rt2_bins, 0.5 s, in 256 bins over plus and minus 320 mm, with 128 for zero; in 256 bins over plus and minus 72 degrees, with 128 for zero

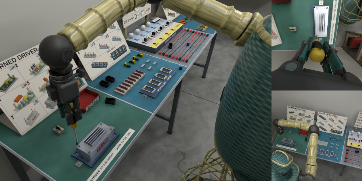R 617 312 222, 0 1 -100, -94 33 0, 31. Base. Camera 197 647 726, 37 -69 -62, -87 -49 3

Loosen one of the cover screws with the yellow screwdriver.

0 128 128 128 127 128 26 197 128 128 128
